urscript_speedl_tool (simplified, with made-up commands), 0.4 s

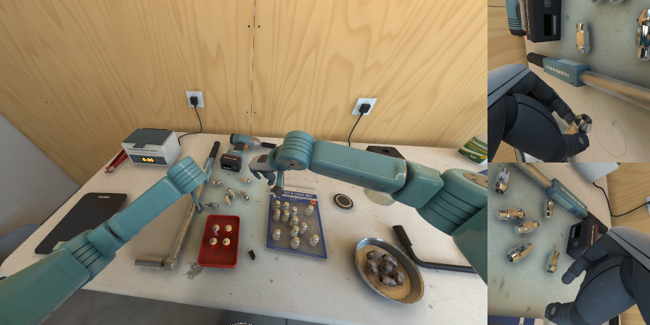R 70 422 368, 23 96 18, -77 6 64, 17, tips 15 24 125, 15 69 125, 7 44 71. L -209 447 368, -68 72 15, -41 -21 -89, 5, tips 16 -33 124, 16 -61 125, 6 -45 63. Base. Head 6 43. Camera 534, 0 68 73, 100 0 0

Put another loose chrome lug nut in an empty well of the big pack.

right: speedl(in_tool([0.039, 0.098, -0.081, 0.01, 0.18, -0.72]), a=5)
right: rq_move(209)
right: set_thumb([0.000, 0.000, 0.000])
right: set_index([0.000, 0.000, 0.000])
right: set_middle([-0.002, 0.000, 0.002])
left: speedl(in_tool([0.094, -0.009, -0.143, 0.28, -0.63, 0.30]), a=5)
left: rq_move(255)
left: set_thumb([0.000, 0.000, 0.000])
left: set_index([-0.002, -0.004, 0.004])
left: set_middle([0.000, 0.000, 0.000])
set_base([0.000, 0.000, 0.000])
set_head([0.00, 0.00])
